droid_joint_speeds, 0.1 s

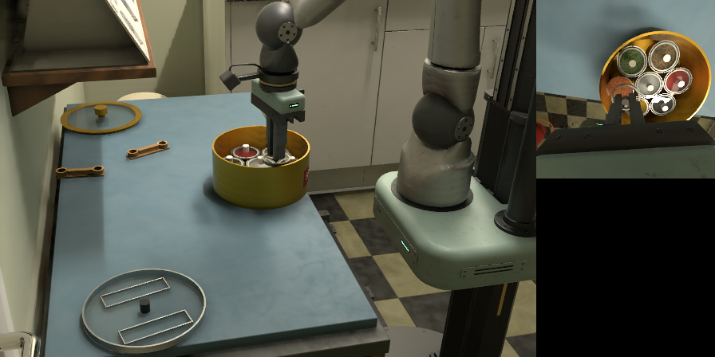R joints -21 -2 -13 126 -1 56 -6, 383 49 932, 0 0 -100, 26 -97 0, 11. Torso joints 395. Base. Camera 638 1080 1452, -20 -86 -48, -98 22 2

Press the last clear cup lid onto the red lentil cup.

[-0.03, 0.09, 0.04, 0.06, 0.02, -0.15, 0.05, 1.00, 0.000, 0.000, 0.000, 0.00]
